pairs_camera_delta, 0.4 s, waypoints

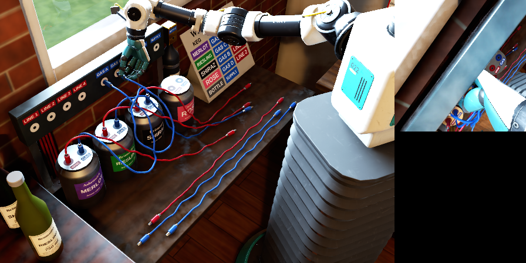R -250 -192 1432, -50 87 5, 41 19 89, 9, tips 11 37 123, 24 60 126, 4 62 127, -13 56 122, -28 55 109. Base. Camera 1187, 1 -69 -72

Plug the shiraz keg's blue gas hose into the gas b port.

position x=-9 y=-9 z=+4 rotation rx=+0.1 ry=+0.2 rz=+0.7 grip=-9 thumb thumb_x=+9 thumb_y=+36 thumb_z=-19 index index_x=-4 index_y=-22 index_z=-10 middle middle_x=+1 middle_y=-14 middle_z=-7 ring ring_x=+1 ring_y=-7 ring_z=-3 little little_x=+0 little_y=+0 little_z=+0 | base forward=+0 left=+0 turn_left=+0.0
